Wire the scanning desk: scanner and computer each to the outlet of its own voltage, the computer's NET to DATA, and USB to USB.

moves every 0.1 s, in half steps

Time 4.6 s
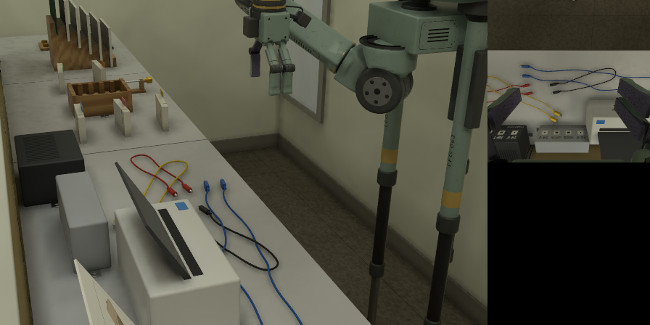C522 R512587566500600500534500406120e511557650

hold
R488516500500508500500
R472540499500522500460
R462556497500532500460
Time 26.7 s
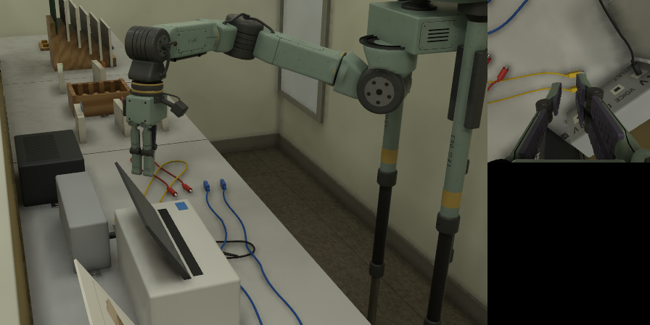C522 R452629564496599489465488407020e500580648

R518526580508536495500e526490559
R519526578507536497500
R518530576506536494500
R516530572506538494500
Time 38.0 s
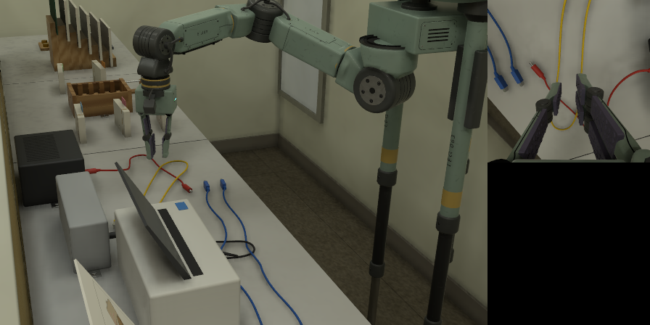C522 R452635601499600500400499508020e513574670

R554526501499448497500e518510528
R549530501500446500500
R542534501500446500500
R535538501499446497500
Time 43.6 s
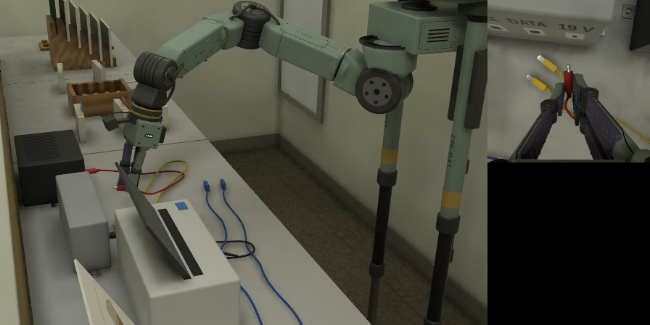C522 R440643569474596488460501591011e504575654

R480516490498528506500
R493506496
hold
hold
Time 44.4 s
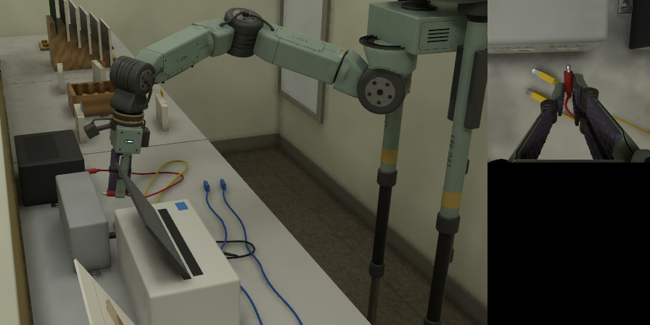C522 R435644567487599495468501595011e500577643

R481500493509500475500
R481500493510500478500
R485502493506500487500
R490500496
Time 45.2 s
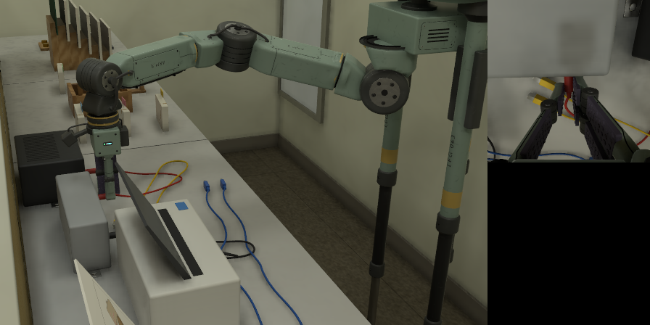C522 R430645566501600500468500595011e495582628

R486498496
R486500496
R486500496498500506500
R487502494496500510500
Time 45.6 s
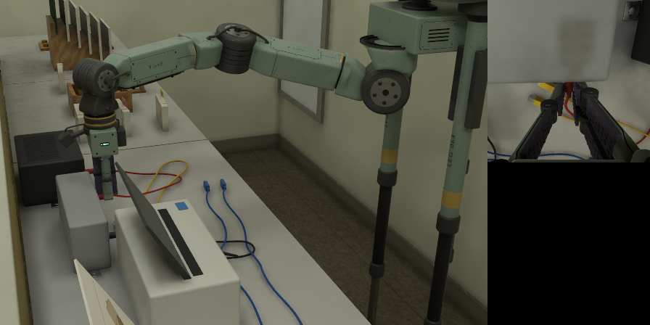C522 R429645565501600501468500595011e495583626

R486502496495500511500
R486502496
hold
R490498496500500500500
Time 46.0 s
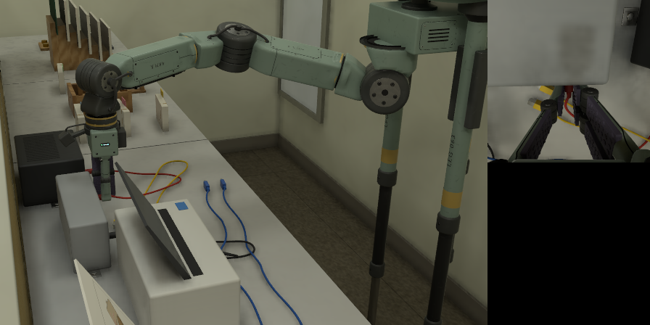C522 R428645565498600499468500595011e495582627

R490498496501500498500
hold
R496498500499500502500
R502498501
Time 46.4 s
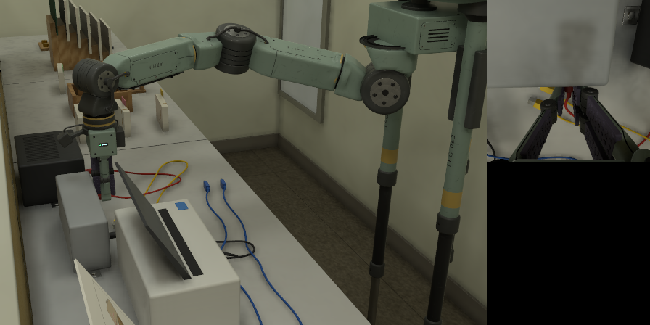C522 R428645565500600500468500595011e495583626

R503498502500500500500
hold
hold
R503498502500500500512
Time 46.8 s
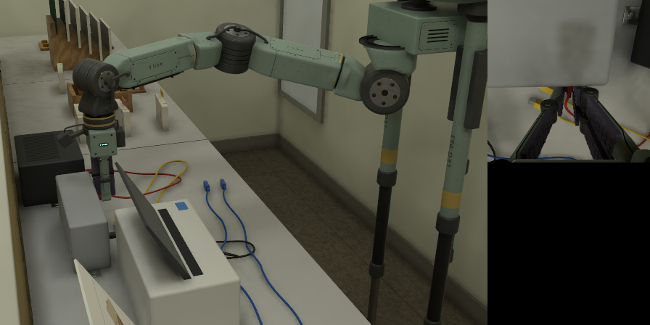C522 R428645565500600500468500595011e495583626

hold
hold
hold
hold
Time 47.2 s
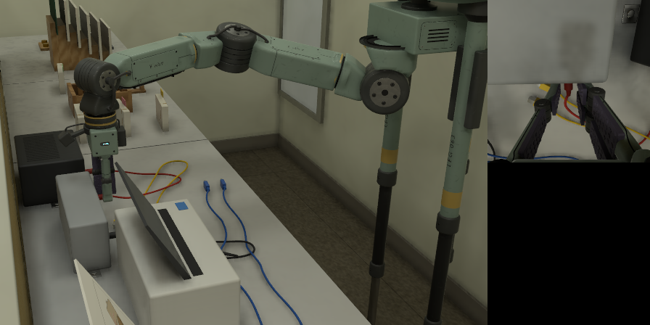C522 R429644565500600500468500595023e495582627

hold
R500498500
R503484499
R504464500
R510444504
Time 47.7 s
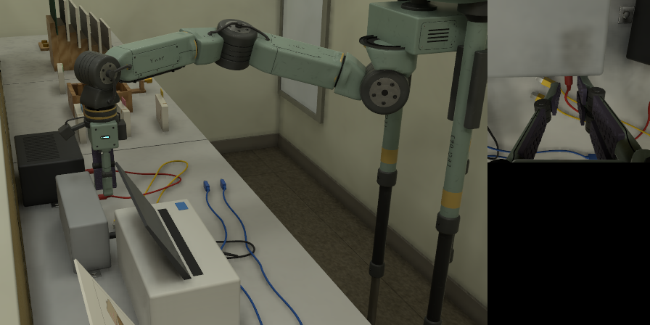C522 R429639565500600500468500595023e496581627

R514438504502498501500
R519452503508482503500
R524472499516462505494
R532490494520454510500
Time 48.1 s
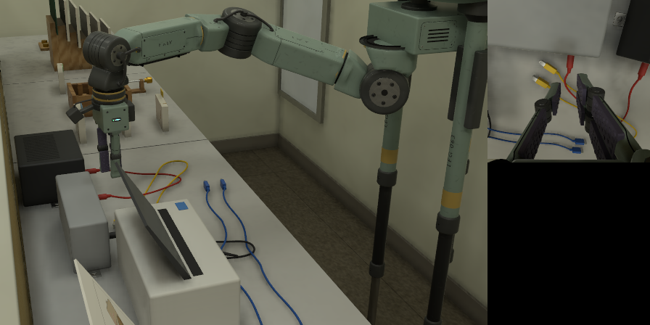C522 R434631565496600507451492587020e498574628

R537504490519454512500
R541516488519454512500
R542524486517452514500e503496518
R541530484514452516500e498512525
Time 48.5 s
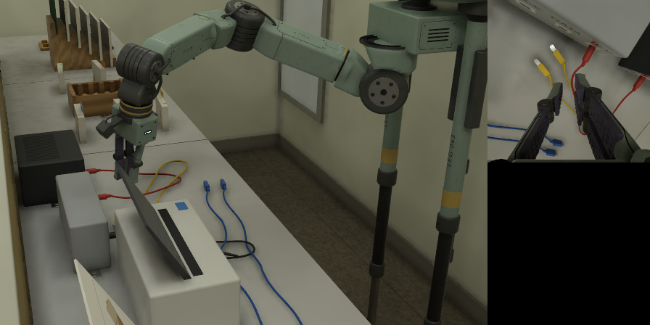C522 R443634563481597516427475563017e499570631

R540534485513454518500e501508524
R539540484513452518500e500510522
R533540486510454518500e495526526
R525544487507454519500e497528531
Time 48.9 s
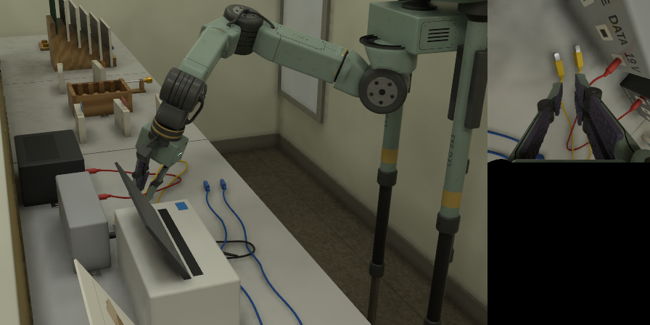C522 R450643559462592514414460532017e499574636

R517544492505458518500e501518529
R510528495502472511500
hold
hold
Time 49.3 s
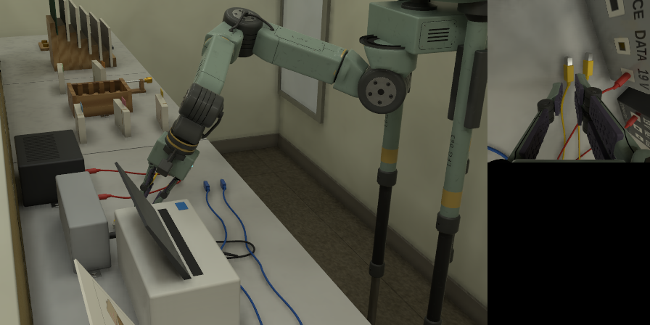C522 R452647559454588509413453517017e499576640

R500500500
R500502500500500500500
R494514501500496500500
R489526502500494500500
R492528502500494500500
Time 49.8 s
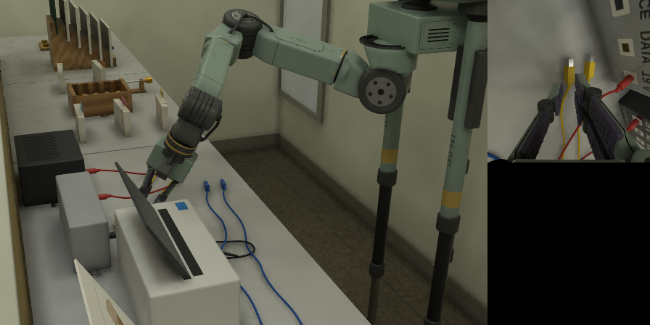C522 R451649559454588508413453515017e499578641

R497524501500498500500
R500516500
R498512499
R494506501
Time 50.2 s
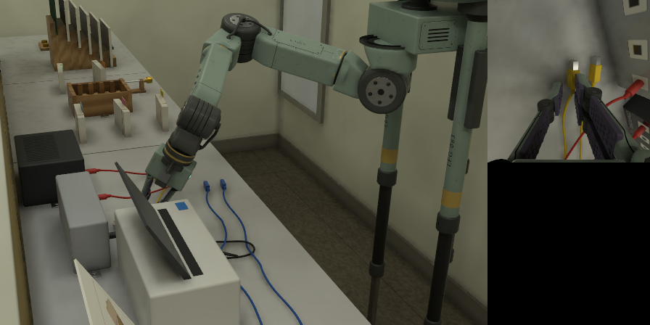C522 R451654559454588507413453514017e498580640

R492504502
R487504501499500497500
R487506501500500496500
R489508502500500496500
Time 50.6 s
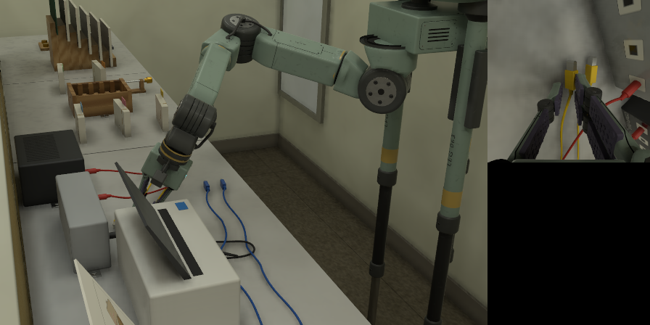C522 R448654559454589507412454514017e498580641

R492508502500500493500
R492508502498500485500
R492508502497500479500
R490510501497500472500
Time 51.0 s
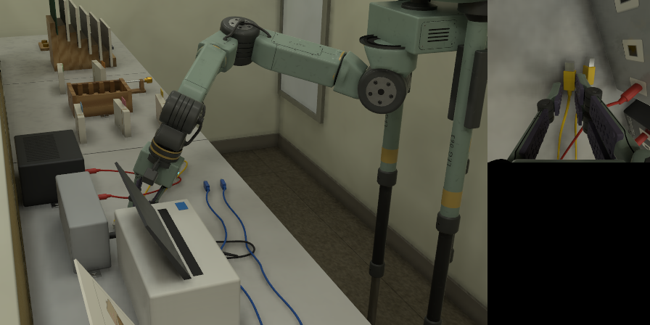C522 R446654560460592506410460515017e497582641

R489508502496500469500
R489502502496500476500
R492502502497500486500
hold
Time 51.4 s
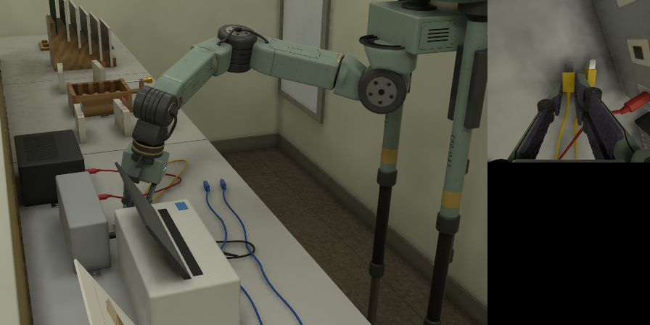C522 R444655560479598503404479516017e496586639

R500500500
hold
R500500500500500500491
R500500500500500500483
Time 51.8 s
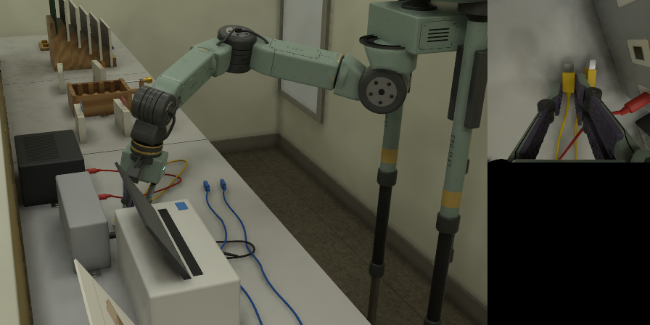C522 R444655560479598503403479516016e496586639

hold
hold
hold
hold
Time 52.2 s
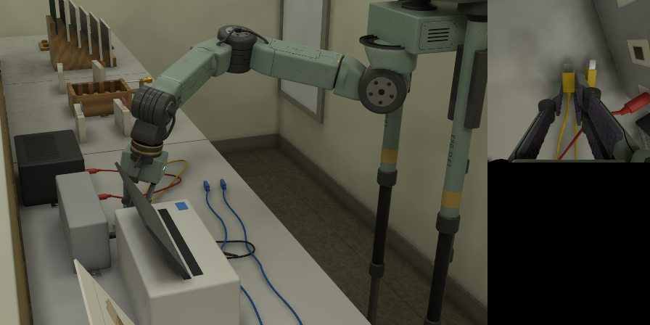C522 R444655560479598503403479516015e496586639

hold
hold
R500492500500500496500
R500480500498500489500
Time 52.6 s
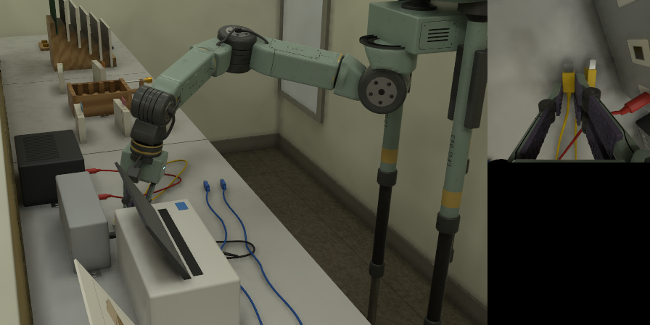C522 R444655560480598503403479516015e496586639

R500462500496500483500
R502442501496500481500
R503446499498498485500
R501472498499500490500
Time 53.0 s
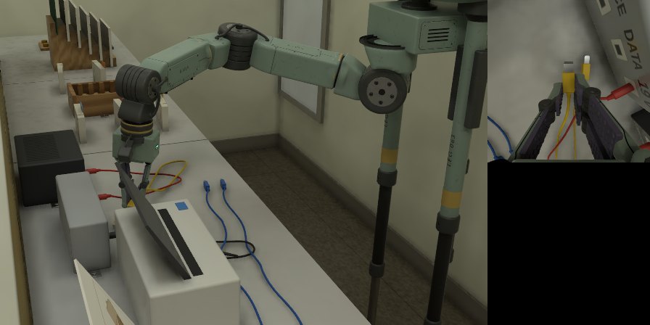C522 R445645560492600501401492515015e496584637

hold
R500502500500500500500
hold
hold
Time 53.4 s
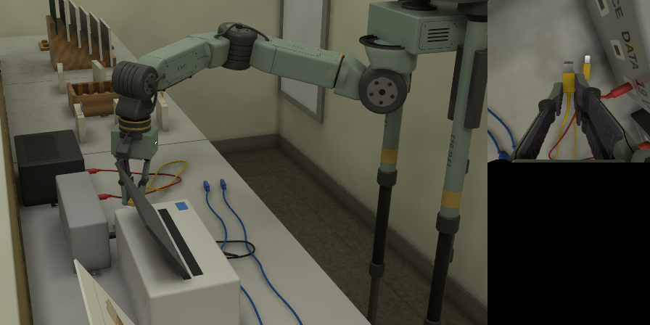C522 R445644560494600501401494516015e496584636

R495480516496514500500
R490460534491530499500
R484458554488536500500
R480472565490536501500
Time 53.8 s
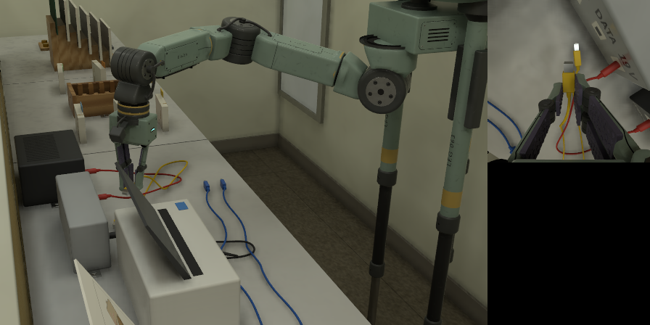C522 R443638566493600496406495532015e498581643

R476482575490536501500
R475488579489536502500
R474494581491536504500
R472498584491536504500
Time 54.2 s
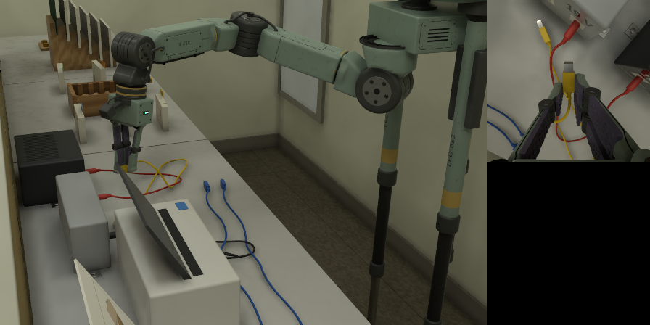C522 R437635583490599491418497557015e503580656

R470500583491536504500
R471502586490536505500
R471506579491534506500
R469510578493536507500
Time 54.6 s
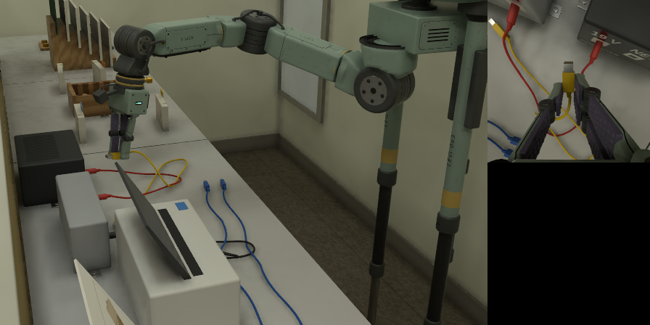C522 R432635599485598487433499575015e509582668

R467520574493536507500
R466528564493534507500
R463536550493536507500
R463538531495532508500
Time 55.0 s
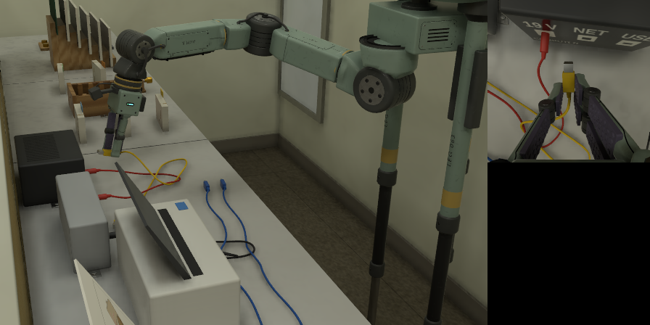C522 R424641615475596487458501591015e513585674

R476526515497520505500
R491508504
R500498500
hold
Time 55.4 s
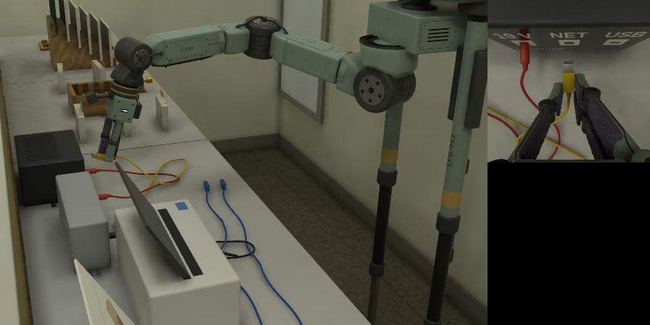C522 R421644617472595488466502594015e513587674

R498500499501500498500
R491500499506502490500
R486502496510502480500
R483502494511500476500
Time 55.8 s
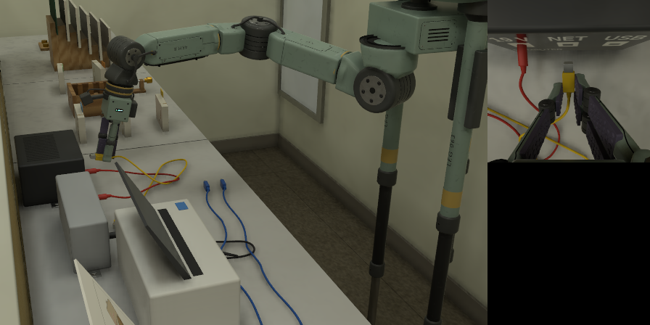C522 R420644616477597491467501594015e509586669

R483500494511500476500
R483498494511500476500
R484500492510500478500
R488500492507500485500
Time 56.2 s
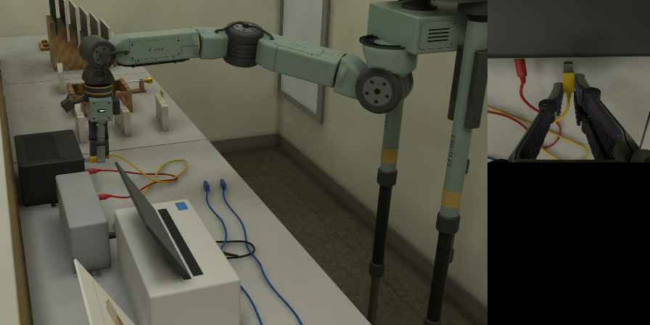C522 R415645615497600498467501594015e500587652

R492500497
R493500500
R494500498
R490500496
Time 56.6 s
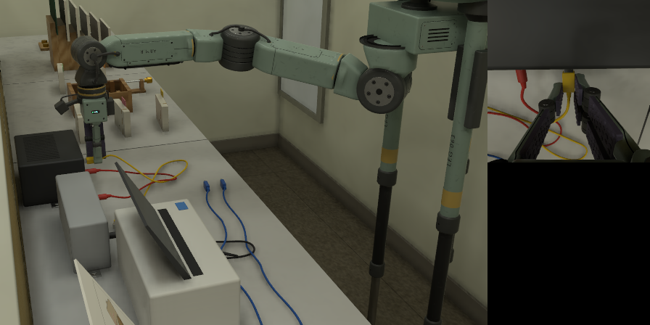C522 R414645614500600500467500594015e498587647

R486498496499500497500
R483498494
R481500493
R485502493498500506500
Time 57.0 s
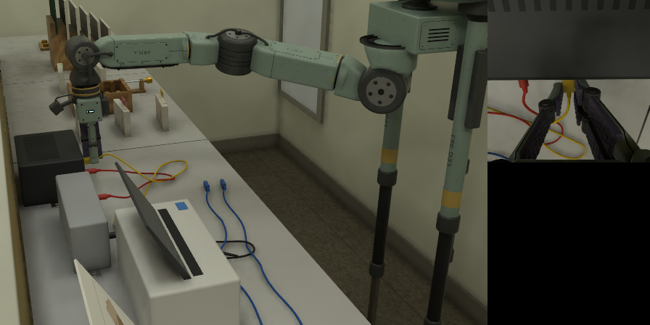C522 R412644614503600500467501595015e496589641

R483504494498500511500
R484502495497500512500
R489502495496500510500
R490500496500500504500
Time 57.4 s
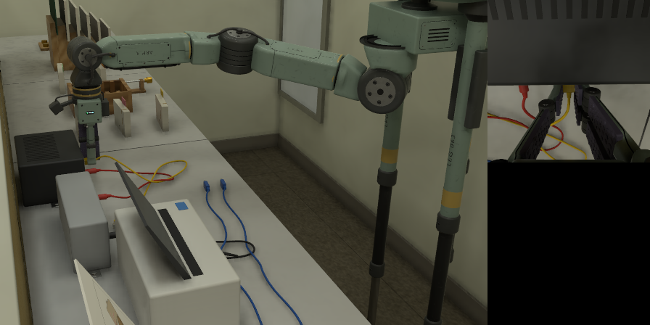C522 R411645613497600499467500594015e497588644

R489498495501500498500
hold
hold
R497500498501500503500
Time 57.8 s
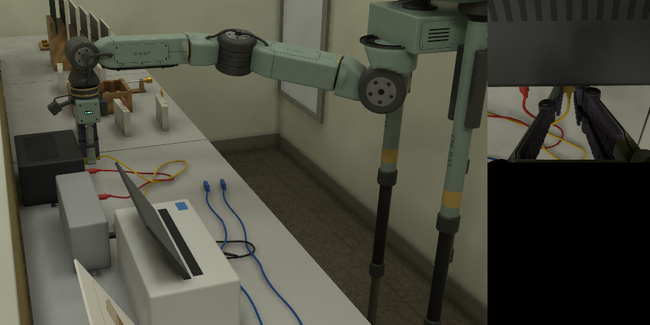C522 R411645613500600499467500594015e496589641

R502498501
hold
R502498501
hold
hold
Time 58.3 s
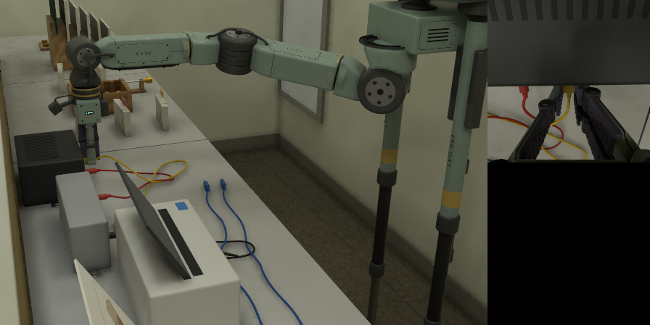C522 R411645613499600500467500595015e497588643

R502498501499500497512
hold
R502500501500500500500
hold
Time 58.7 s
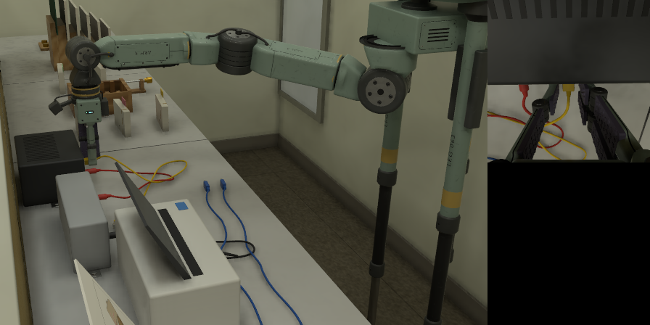C522 R411645613499600500468500595027e497588642

R500500500
hold
R501490498
R503474499
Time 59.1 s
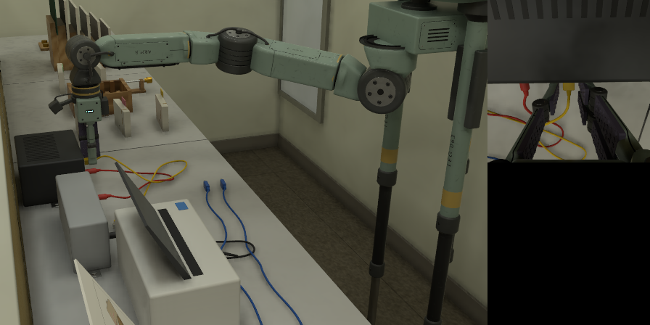C522 R411643613500600500467500595027e497588643

R508454503
R513440506
R520440499503492499500
R526450478504478500500
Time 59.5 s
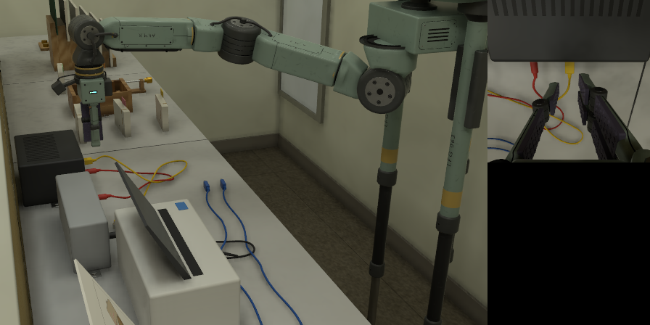C522 R414632613499600501463499593027e498582644

R534466455507468500494
R537482438509464501500
R539496425508464503500
R540504419508464503500
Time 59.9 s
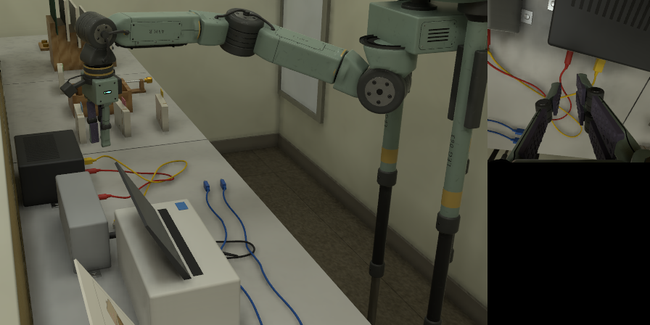C522 R422628599496600506441493580021e500577644

R541510414508464503500
R539512413507464504500
R541514410507464504500
R541514410507466504500
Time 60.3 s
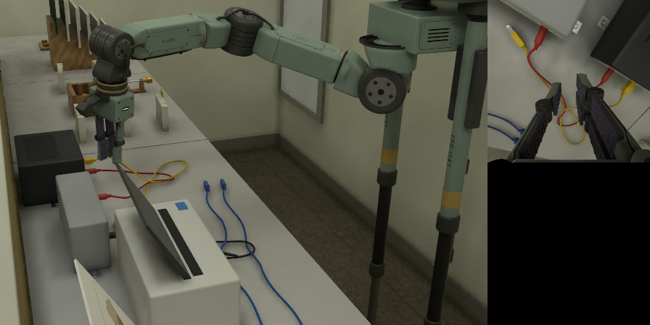C522 R431631580491599511422486561021e499576640

R538518411506464506500
R535522416506464506500
R532528421506464506500
R525534428505466508500
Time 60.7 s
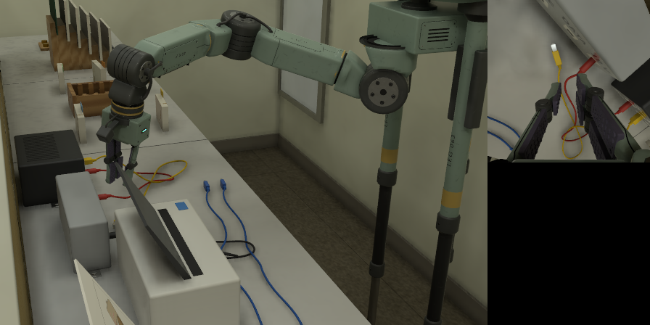C522 R438636563483598512410480538021e497576632

R513544442503468507500
R503554462503470507500
R497548479501478506500
R497522493501488503500
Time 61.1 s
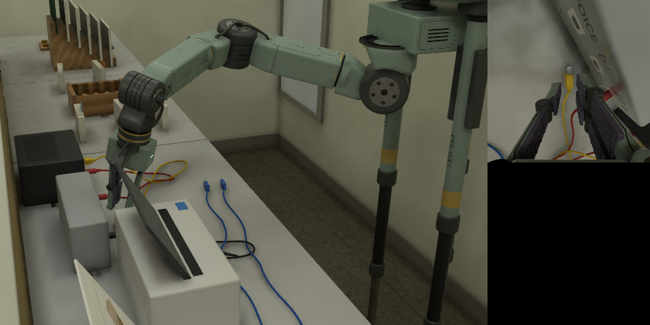C522 R439646555477597510405475520021e496580628

hold
hold
R500500500
R497512501
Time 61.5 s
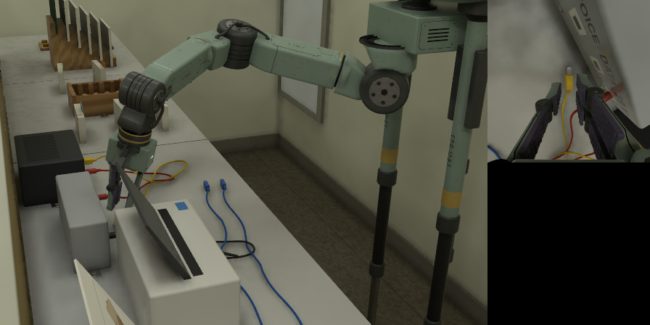C522 R439646555477597510405475519021e496581629

R493530503498496499500
R491540504500494500500
R491534504500496500500
R494522501
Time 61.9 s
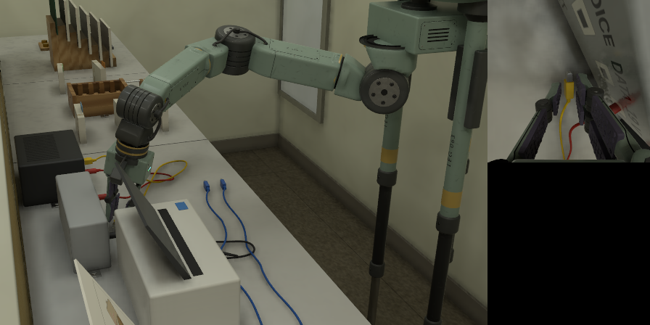C522 R437653556477597509404476516021e495584629

R496514502
hold
R500502500
R500500500500500500479
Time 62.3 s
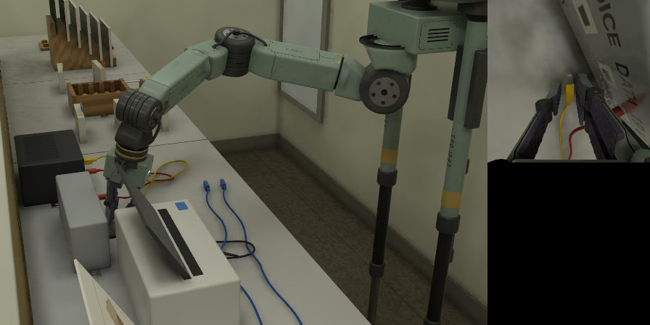C522 R437654556477597509404475516021e495585629

hold
hold
hold
hold
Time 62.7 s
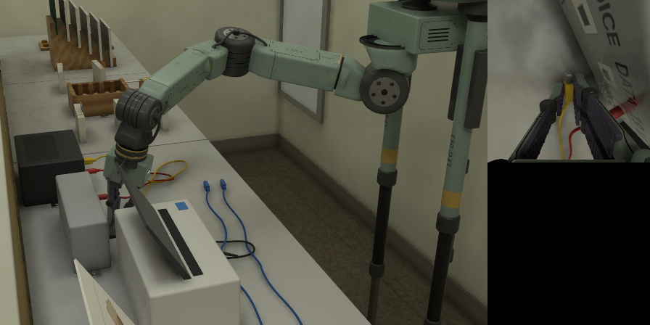C522 R437654556477597509404476516012e495585629

hold
hold
hold
R500500500
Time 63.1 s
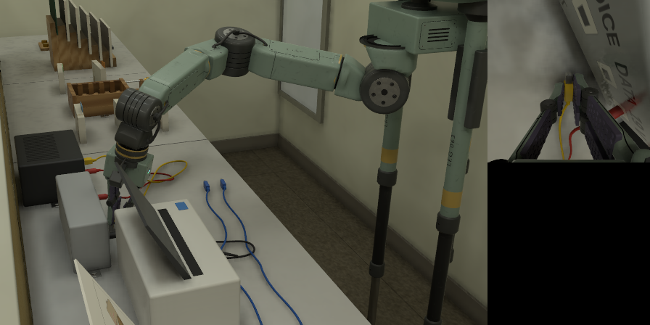C522 R437654556477597509404476516011e495585629

R508496498
R518494497
R535494497
R548498495
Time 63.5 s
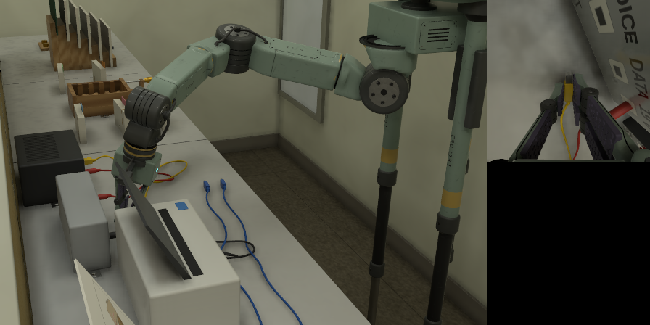C522 R442653555476597509404475516011e495584631

R544504495
R530506498
R517506499
hold
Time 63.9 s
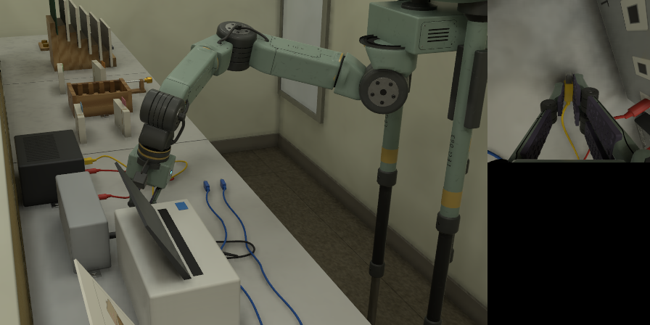C522 R448654555476597509404475516011e496583632

hold
hold
R500500500500500500510
hold
hold
